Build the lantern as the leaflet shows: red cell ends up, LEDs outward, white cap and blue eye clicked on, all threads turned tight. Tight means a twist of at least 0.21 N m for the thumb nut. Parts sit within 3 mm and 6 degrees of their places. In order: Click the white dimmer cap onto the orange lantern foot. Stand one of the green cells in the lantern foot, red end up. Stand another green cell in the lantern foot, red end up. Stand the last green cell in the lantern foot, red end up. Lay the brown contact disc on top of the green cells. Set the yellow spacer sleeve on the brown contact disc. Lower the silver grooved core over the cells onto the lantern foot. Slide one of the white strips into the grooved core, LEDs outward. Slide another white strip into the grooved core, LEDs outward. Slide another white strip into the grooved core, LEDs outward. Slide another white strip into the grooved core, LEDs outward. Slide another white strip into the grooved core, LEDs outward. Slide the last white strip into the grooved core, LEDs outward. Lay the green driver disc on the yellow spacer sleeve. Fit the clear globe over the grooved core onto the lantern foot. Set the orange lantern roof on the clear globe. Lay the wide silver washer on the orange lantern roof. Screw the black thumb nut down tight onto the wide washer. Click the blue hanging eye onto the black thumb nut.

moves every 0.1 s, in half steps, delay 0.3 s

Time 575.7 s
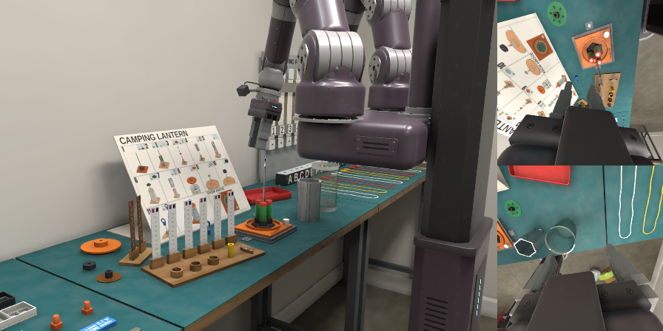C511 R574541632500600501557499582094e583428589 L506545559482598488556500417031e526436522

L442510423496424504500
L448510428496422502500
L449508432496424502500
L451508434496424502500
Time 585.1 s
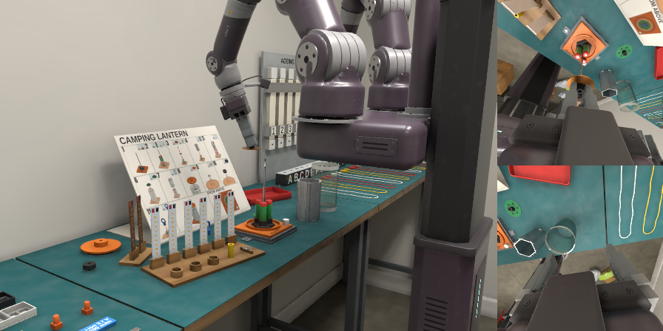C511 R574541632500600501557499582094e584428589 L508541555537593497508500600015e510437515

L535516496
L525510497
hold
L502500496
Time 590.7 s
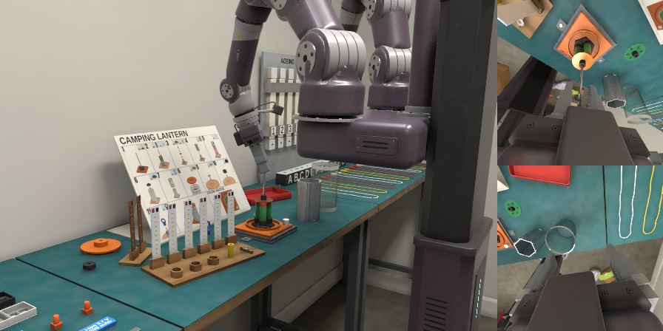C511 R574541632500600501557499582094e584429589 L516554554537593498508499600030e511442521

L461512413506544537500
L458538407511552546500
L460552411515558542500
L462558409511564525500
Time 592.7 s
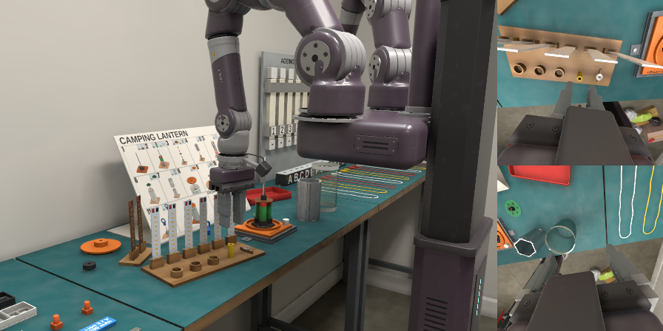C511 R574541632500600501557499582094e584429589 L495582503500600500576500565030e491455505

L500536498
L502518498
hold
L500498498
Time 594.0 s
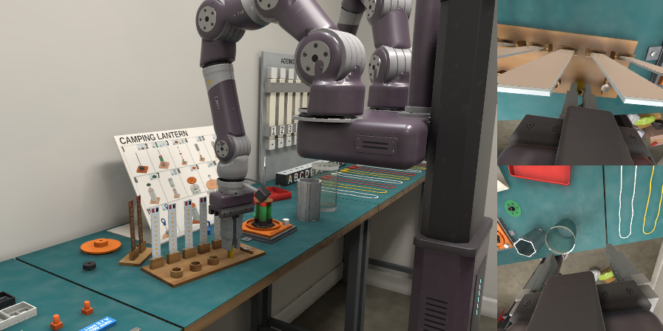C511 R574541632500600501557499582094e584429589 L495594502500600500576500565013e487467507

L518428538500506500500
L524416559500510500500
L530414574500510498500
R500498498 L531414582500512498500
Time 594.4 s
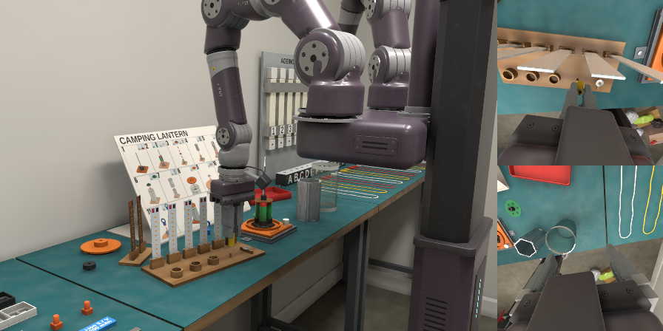C511 R574540632500600501557499582094e584429589 L496583507499600500578501563013e494455509

L531414582500514498500
L531416582500516500500
L533416586500516500500
L533416586500514498500
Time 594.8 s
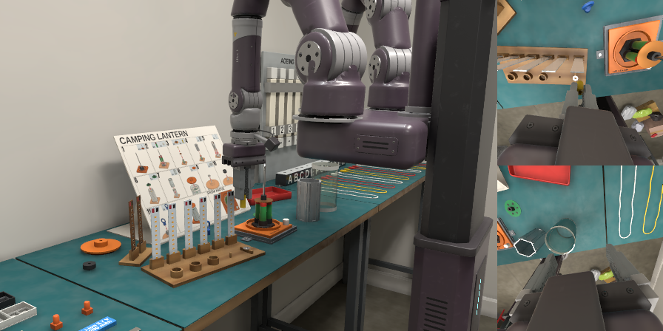C511 R574541632500600501557499582094e584429589 L503564524500600500583500556013e510438511

L533418586500512498500
L531428582500510498500
L530440574500508498500
L522466555502506498500
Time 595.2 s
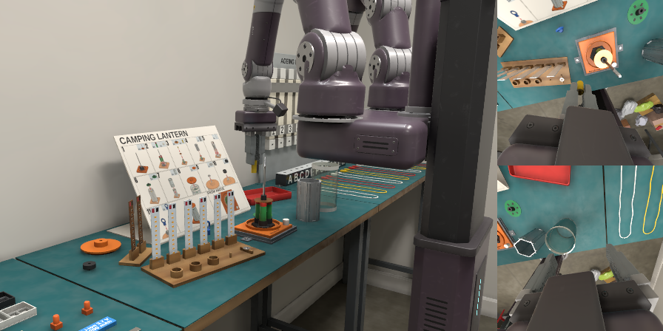C511 R574541632500600501557499582094e583429589 L510547543499600500588501547013e522429510

L512492534502504500500
L506502515
hold
hold
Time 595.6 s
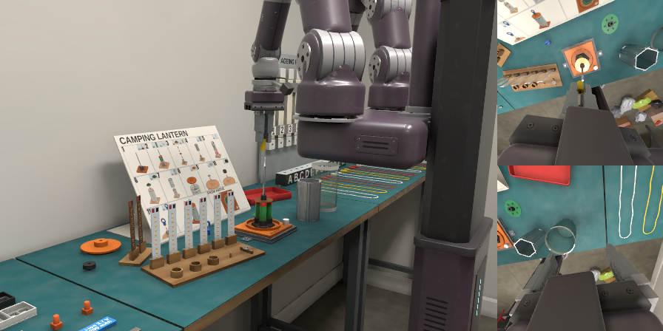C511 R574541632500600501557499582094e583429589 L515539555500600500590500543013e526428512

hold
L500502496
L500506496
L503508494
L503508492
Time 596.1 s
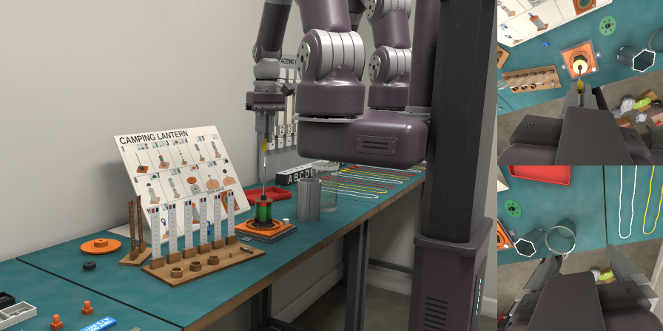C511 R574541632500600501557499582094e584429589 L515539556500600500590500543013e526428512

L503510492
L503510494
L503510494
L501510494
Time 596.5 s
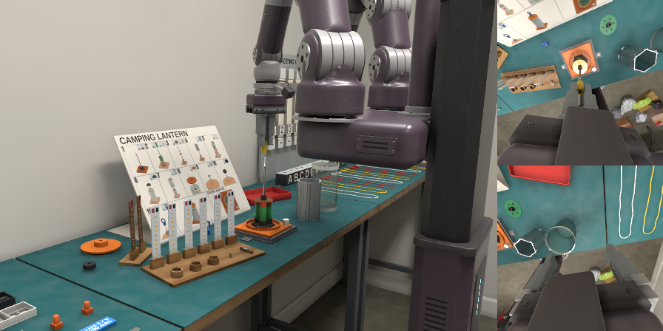C511 R574541632500600501557499582094e584429589 L515541555500600500590500543013e526429513

L500508496
L500498498
hold
hold
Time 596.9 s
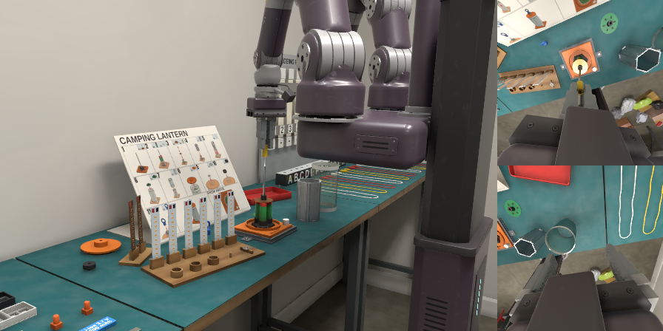C511 R574540632500600501557499582094e584429589 L516543555500600500590500543013e526430514

L500498496
hold
hold
L500490498
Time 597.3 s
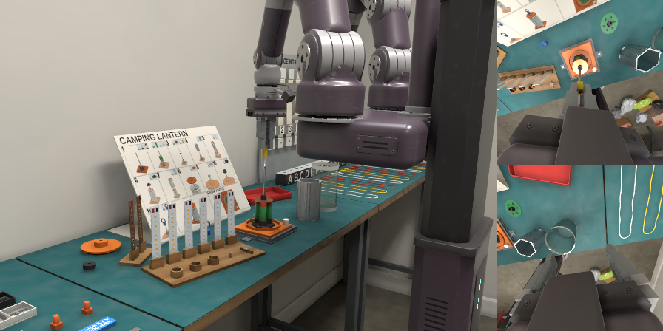C511 R574541632500600501557499582094e583429589 L516543555500600500590500543013e526430514

L498480500
L498478504
L495484508500500498500
L498490504
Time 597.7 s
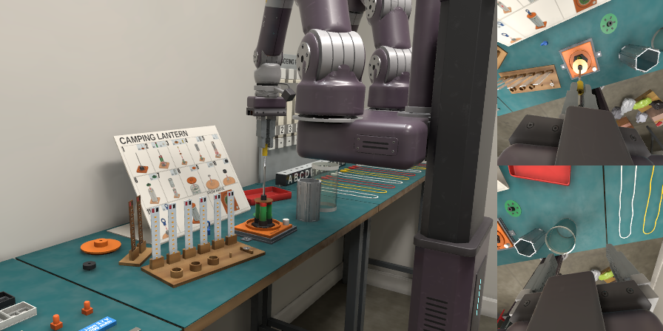C511 R574541632500600501557499582094e584429589 L515541555500600500590500543013e526429513

hold
L500498498
hold
hold
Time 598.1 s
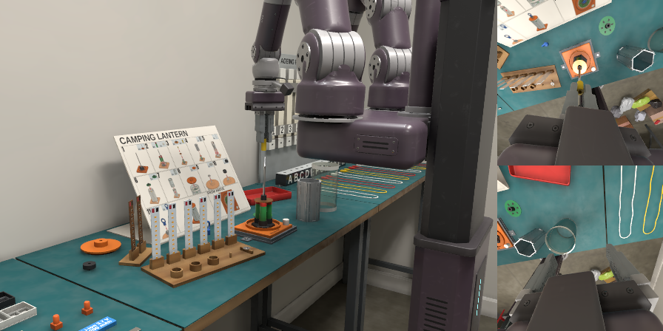C511 R574541632500600501557499582094e584429589 L515539556501600500590499543013e526428512

L503502494
L503506492
L503508492
L503510492
L503510490
L503508492
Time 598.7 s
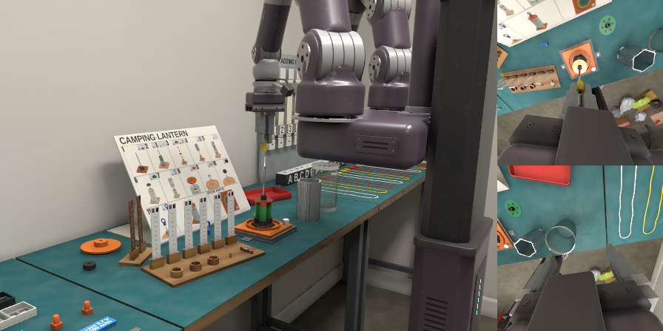C511 R574541632500600501557499582094e584429589 L515540556500600500590499543013e526429513

L503508494
L503508494
L501508494
L500508496
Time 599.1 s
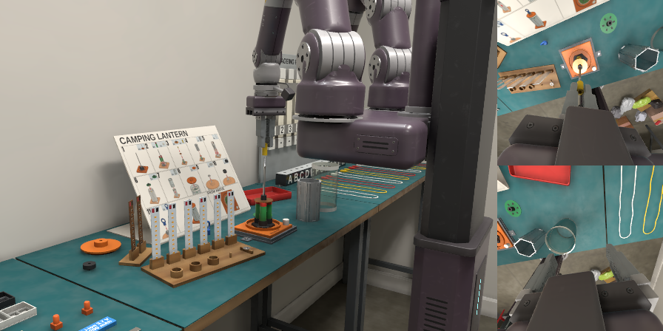C511 R574541632500600501557499582094e584429589 L516543555500600500590500543013e526430514

L500510498
L500510498
L500508498
L500508496
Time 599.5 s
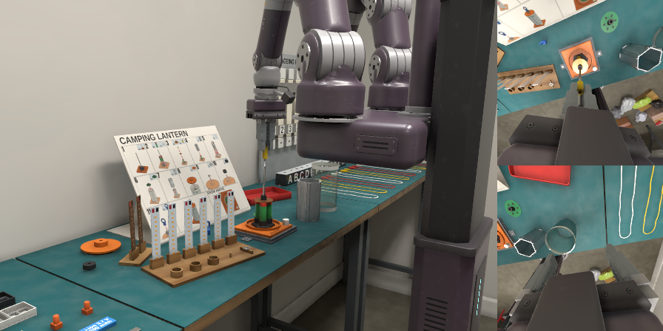C511 R574541632500600501557499582094e584429589 L516545554501600500590500543013e526431515

L500510496
L500510498
L500508498
L500508498
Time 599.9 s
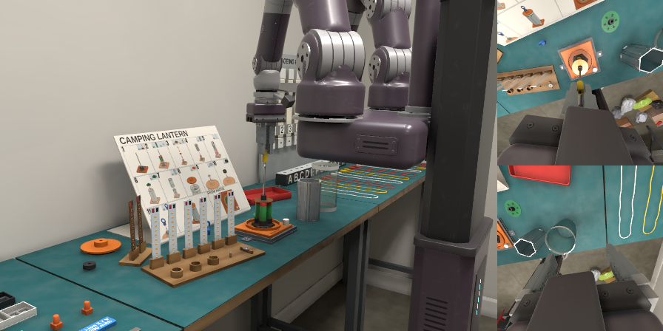C511 R574541632500600501557499582094e584429589 L516547554501600500590500543013e525432516

L500508498
L500508498
L500510496
L500498498
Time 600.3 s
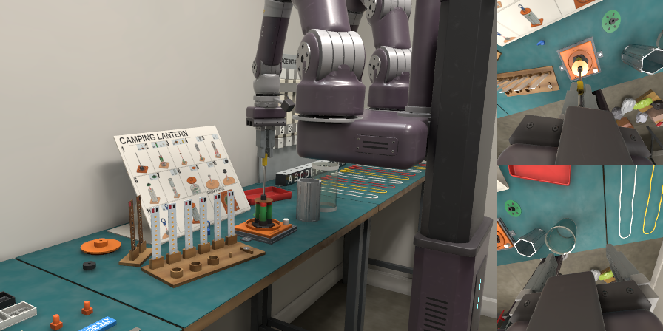C511 R574541632500600501557499582094e584429589 L516550554501600500590500543013e525434517

hold
L500498498
hold
hold
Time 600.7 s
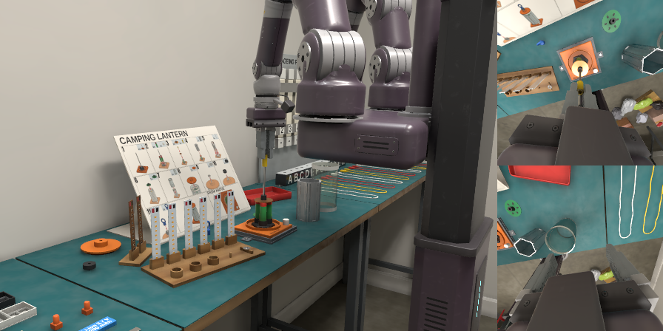C511 R574541632500600501557499582094e584429589 L516550554500600500590500543013e525434517

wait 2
L500498496500502502500
hold
L500500498
hold
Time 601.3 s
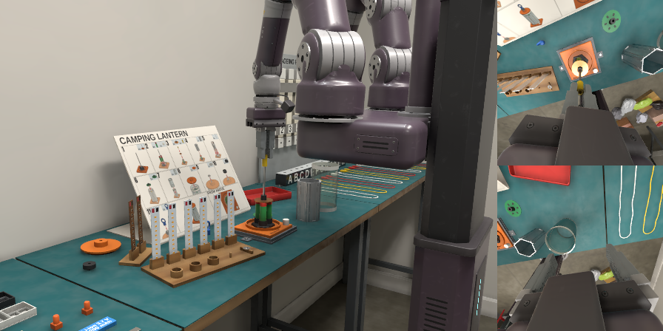C511 R574541632500600501557499582094e584429589 L516550554500600500590500543013e525434517

L500500496
L503500494
hold
L502498498
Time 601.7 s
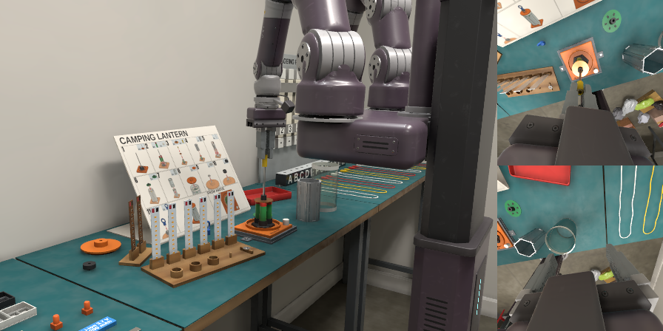C511 R574541632500600501557499582094e584429589 L516550554500600500591500542013e525434517

L502498500
hold
L498500498
hold
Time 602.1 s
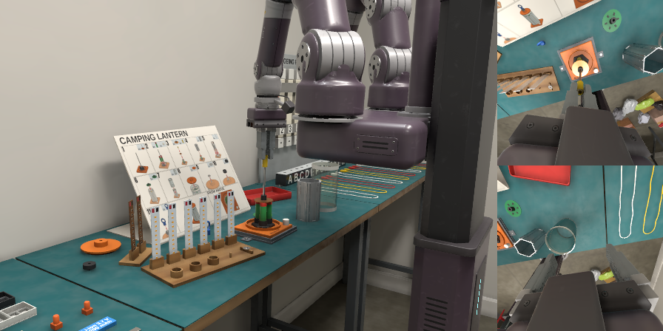C511 R574541632500600501557499582094e584429589 L516550554500600500591501542013e525434517

L500504498
L502506496
hold
L500500496
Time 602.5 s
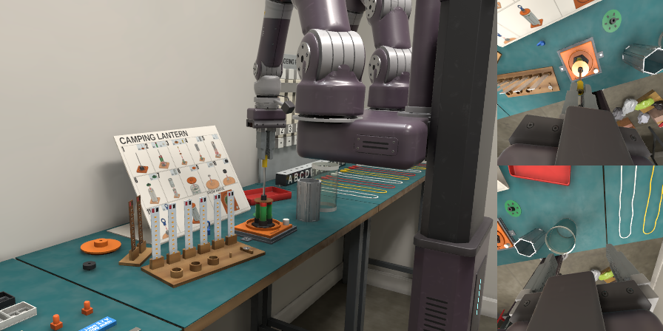C511 R574541632500600501557499582094e584429589 L516550554500600500591500542013e525434518

hold
hold
L500510498
L500526498
L500546498
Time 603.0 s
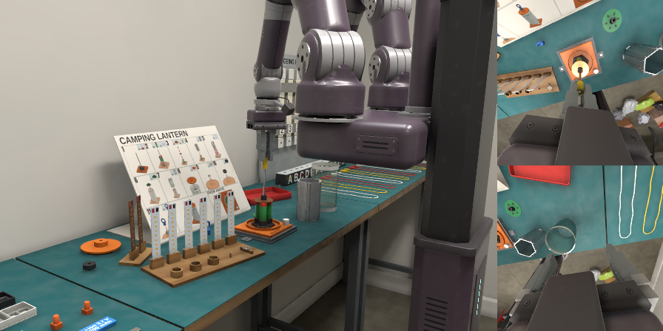C511 R574541632500600501557499582094e584429589 L516551554500600500591500542013e525434518

L500558498
L500560498
L500552496
L500536496
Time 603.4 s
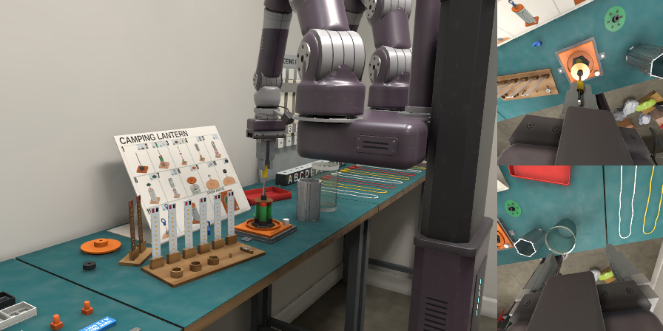C511 R574541632500600501557499582094e584429589 L516561554500600499591501542013e524441523

L500522496
L500510498
hold
hold
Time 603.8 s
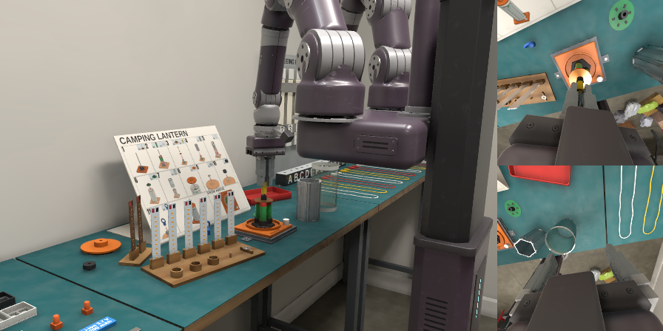C511 R574541632500600501557499582094e584429589 L516569554500600500591500542013e523448527

L500498498
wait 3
R500498496500500500496 L500498496500500500510
hold
hold
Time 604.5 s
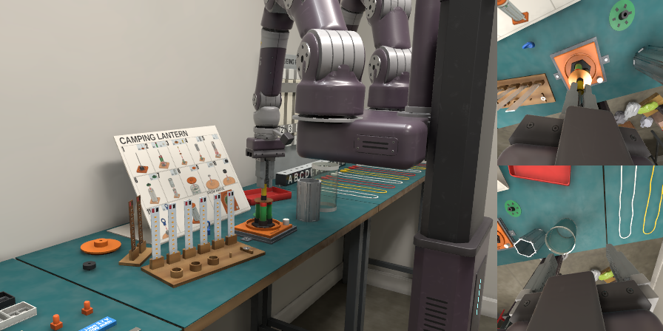C511 R574541632500600501557499582094e584429589 L516570554500600500591500542013e523448527

hold
R499498494 L500492498
R492502481 L500478498
R484508462 L500458498
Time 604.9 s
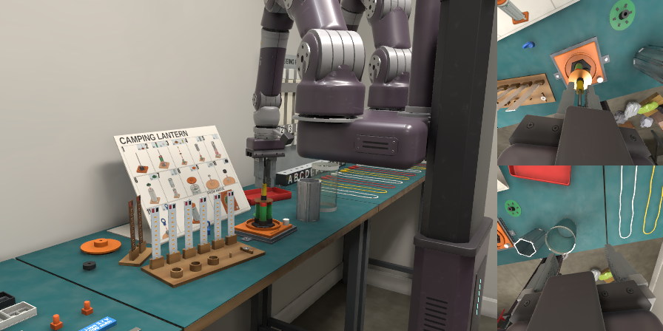C511 R574541632500600501557500582090e583429589 L516570554500600500591500542023e523448527

R473514439500502500500 L500434498
R461520419500504500500 L502418496
R454524406500506500500 L502412496
R451528398500506500500 L493416489
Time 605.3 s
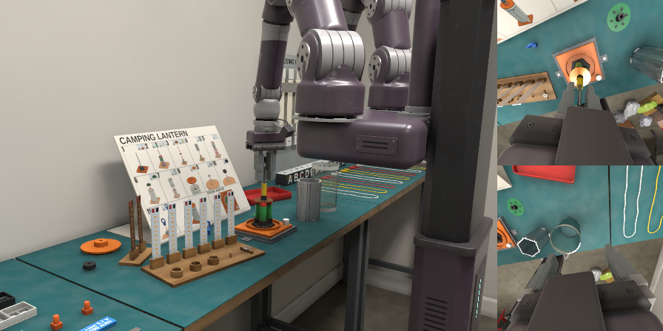C511 R570543625500600501557499582090e581428586 L516561554500600500591500542023e524441523

R449530396500506502500 L473424473
R453532400498504502500 L451442450
R458536411498504500500 L427470429
R466538430 L413492414
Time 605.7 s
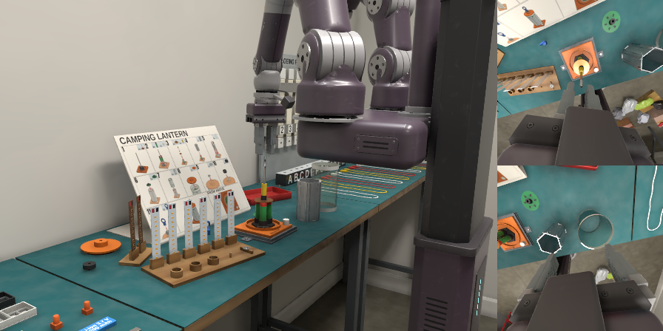C511 R560549604500600501561499579090e573428579 L513543552500600500591500542023e525429512

R479534455 L408504409
R491526477500502502500 L406508407
L408512407
L411514412
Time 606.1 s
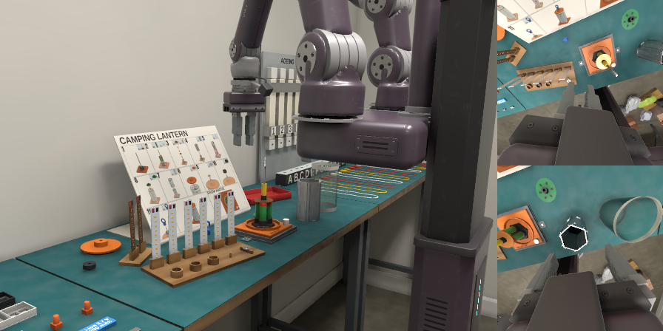C511 R552557589501600501562499578090e563432577 L496540536500600501591499542023e517425501

L417520416
L431526430
R500500498 L455530453
L477526475
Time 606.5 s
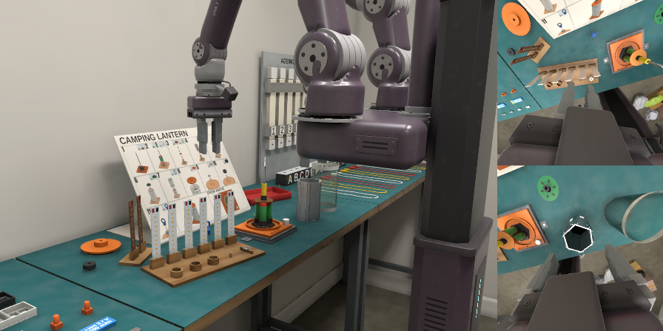C511 R552559588500600500563500578090e562433577 L477543518501600501591499542023e505426493

L493512491
L500502496
hold
hold
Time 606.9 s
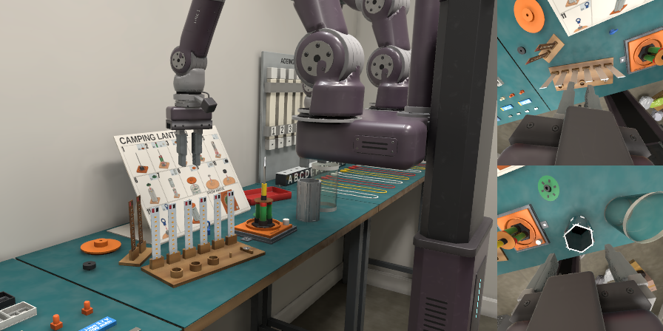C511 R552559588500600500563500578090e562434577 L470548511500600500591500542023e499430492

hold
hold
L502498500
R502496498
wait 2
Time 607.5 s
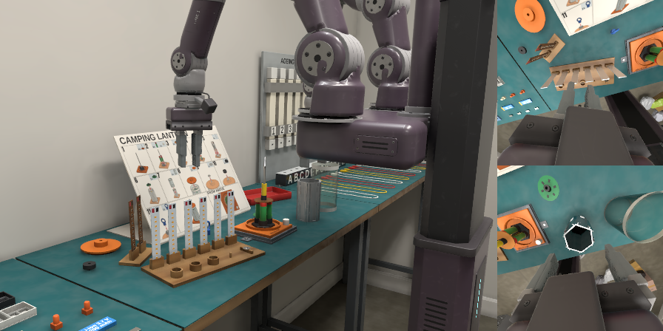C511 R552559588500600500563500578090e562434577 L470548511500600500591500542023e499430492

hold
R496512502
R491528505500498500500
R491548507e477546522 Le498500500
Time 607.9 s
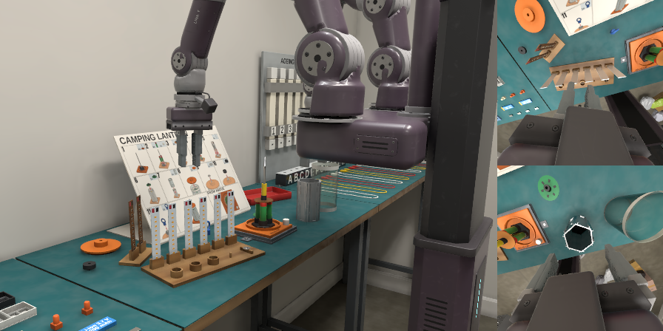C511 R552559588500600500563500578090e562433577 L470548511500600500591500542023e499430492

R493558507e482558520 Le496500500
R496550504
R500534500
R502518498
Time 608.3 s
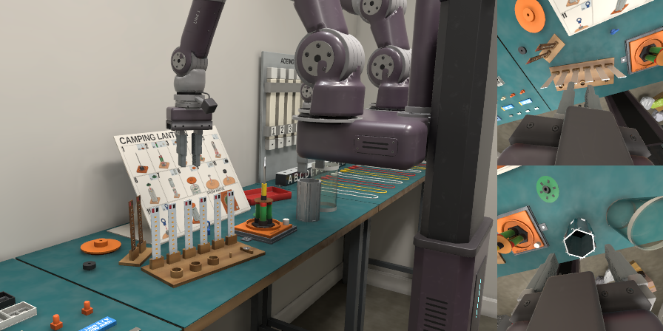C511 R550567590500600500563500578090e558443581 L470548511500600500591500542023e499430492

L502500498
Re509502491 Le496502502
hold
hold
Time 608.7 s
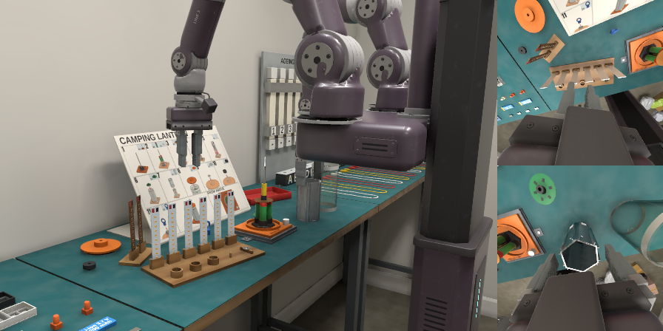C511 R550574590500600500563500578090e556447583 L470548511500600500591500542023e499430492

R500498498500500500460
R500498498500500500460
R502498498500500500460
R502498498500500500490
